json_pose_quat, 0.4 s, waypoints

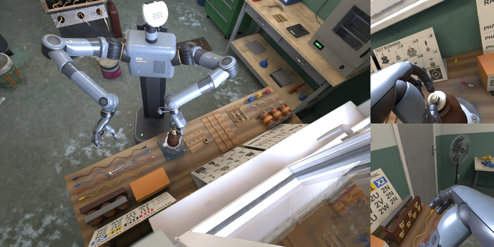R 577 -209 327, 55 33 -77, 52 -85 0, 72, tips 17 2 124, 28 91 125, 6 91 124, -13 40 66. L 478 160 264, 15 -15 -98, -65 -76 2, 11, tips 17 -27 107, 26 -65 108, 6 -44 75, -13 -40 66. Base. Camera 987 68 1344, -46 13 -88, 3 99 12
{"right": {"position": [0.577, -0.209, 0.327], "rotation": [0.091, -0.904, -0.256, -0.330], "gripper": 0.072, "thumb": [0.017, 0.002, 0.124], "index": [0.028, 0.091, 0.125], "middle": [0.006, 0.091, 0.124], "ring": [-0.013, 0.040, 0.066]}, "left": {"position": [0.478, 0.160, 0.264], "rotation": [0.046, 0.933, -0.344, 0.098], "gripper": 0.011, "thumb": [0.017, -0.027, 0.107], "index": [0.026, -0.065, 0.108], "middle": [0.006, -0.044, 0.075], "ring": [-0.013, -0.040, 0.066]}, "base": [0.000, 0.000, 0.000]}

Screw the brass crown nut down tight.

{"right": {"position": [0.579, -0.212, 0.324], "rotation": [0.095, -0.905, -0.253, -0.329], "gripper": 0.071, "thumb": [0.017, 0.003, 0.124], "index": [0.027, 0.091, 0.125], "ring": [-0.013, 0.041, 0.066]}, "left": {"position": [0.480, 0.156, 0.264], "rotation": [0.042, 0.934, -0.342, 0.094], "middle": [0.006, -0.044, 0.074], "ring": [-0.013, -0.041, 0.066]}, "base": [0.000, 0.000, 0.001]}
